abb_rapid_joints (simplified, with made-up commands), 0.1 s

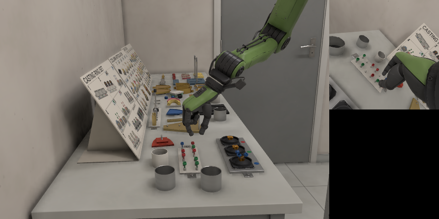R joints -20 30 105 -56 43, 370 -366 79, -3 -7 -100, 89 -45 1, 7, tips 15 30 125, 15 63 125, 7 43 74, -10 40 66. Torso joints 928. Base. Camera 985 229 406, -61 -74 -28, -76 65 -4
MoveAbsJ [-20.0,30.2,104.6,-55.7,43.5], v10, fine, tool0;
g_MoveTo 7.5;
Set_thumb [15.0,30.5,124.5];
Set_index [15.2,62.6,125.3];
Set_middle [6.7,43.3,74.5];
Set_ring [-10.1,40.4,65.6];
Set_torso [928.4];
Set_base [0.0,0.0,0.0];

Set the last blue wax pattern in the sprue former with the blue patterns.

MoveAbsJ [-16.6,32.2,95.7,-54.1,55.8], v400, fine, tool0;
g_MoveTo 7.8;
Set_thumb [14.9,30.6,124.5];
Set_index [15.4,62.3,125.2];
Set_middle [6.6,43.3,74.6];
Set_ring [-10.1,40.8,65.2];
